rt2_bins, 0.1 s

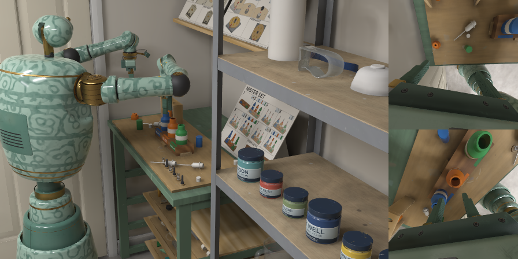R 469 -289 170, 1 2 -100, -97 -24 -1, 42. L 568 -8 232, 0 0 -100, -76 -64 0, 110. Base. Camera -1300 -1531 873, 80 50 -35, 53 -85 0

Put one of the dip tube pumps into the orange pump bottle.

0 113 116 126 129 128 127 157 128 128 128 128 128 128 0 128 128 128
